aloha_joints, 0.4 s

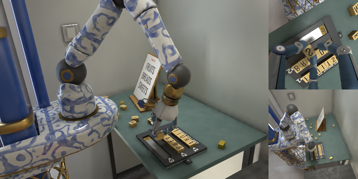R joints 29 35 -23 118 25 54 -101, 298 -214 78, -13 35 -93, 86 50 7, 29, tips 0 -24 147, 16 10 144, -21 13 146. Torso joints 531. Base. Camera -68 -804 523, 40 84 -36, 89 -46 -8
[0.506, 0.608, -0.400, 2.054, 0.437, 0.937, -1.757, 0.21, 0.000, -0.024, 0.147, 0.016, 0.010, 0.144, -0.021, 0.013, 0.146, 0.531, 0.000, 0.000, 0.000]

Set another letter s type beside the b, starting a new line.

[0.604, 0.719, -0.432, 1.899, 0.432, 1.007, -1.809, 0.10, 0.000, -0.021, 0.145, 0.016, 0.010, 0.144, -0.017, 0.007, 0.144, 0.530, 0.000, 0.000, 0.000]
